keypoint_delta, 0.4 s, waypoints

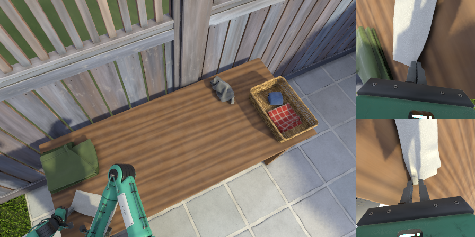R -372 1499 86, 10 83 55, 21 -56 80, 16. L -592 1502 143, 18 82 54, -20 57 -80, 2. Base. Camera 2326, 1 90 43, 100 -1 0

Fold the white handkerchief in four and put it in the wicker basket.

R499483491495507485498504497 L500500500
